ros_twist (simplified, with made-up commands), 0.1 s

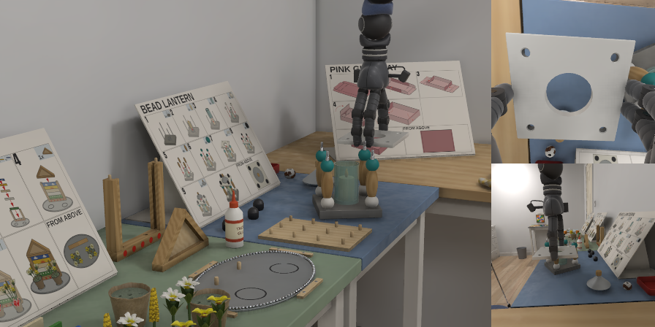R 436 -774 152, 0 0 -100, 44 90 0, 135, tips 0 -84 176, 15 73 178, -15 73 178. Base. Camera 729 1198 538, 1 -97 -23, -100 -1 -2

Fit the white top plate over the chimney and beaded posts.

twist: {linear: {x: 0.060, y: 0.124, z: 0.168}, angular: {x: -0.04, y: 0.00, z: 0.39}}
gripper: {position: 0.120}
thumb: {thumb_x: 0.000, thumb_y: 0.000, thumb_z: 0.000}
index: {index_x: 0.000, index_y: 0.000, index_z: 0.000}
middle: {middle_x: 0.000, middle_y: 0.000, middle_z: 0.000}
cmd_vel: {linear: {x: 0.000, y: 0.000}, angular: {z: 0.00}}
